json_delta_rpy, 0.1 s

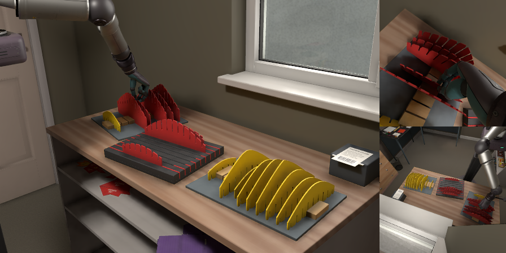R 644 98 100, -24 4 -97, 96 -15 -24, 0, tips 15 41 124, 23 54 125, 6 54 125, -9 40 61, -21 40 55. Base. Camera -291 -1329 632, 61 70 -37, 74 -67 -4

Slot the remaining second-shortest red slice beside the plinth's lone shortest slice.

{"arm": {"position": {"x": -0.3, "y": -0.1, "z": 8.3}, "rotation": {"roll": 0.0, "pitch": -0.5, "yaw": 0.0}, "thumb": {"thumb_x": -0.9, "thumb_y": -1.4, "thumb_z": 0.9}, "ring": {"ring_x": -0.9, "ring_y": 0.0, "ring_z": -2.7}, "little": {"little_x": -0.4, "little_y": -0.2, "little_z": -1.5}}}
